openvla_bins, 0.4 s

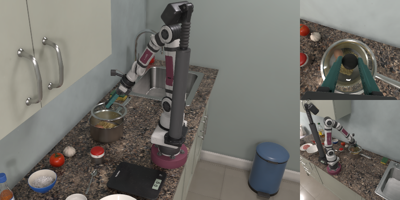R -202 15 1557, -62 66 43, 9 -48 87, 40. Camera 949, 4 -88 -48

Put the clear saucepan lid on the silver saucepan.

120 130 123 129 126 126 97
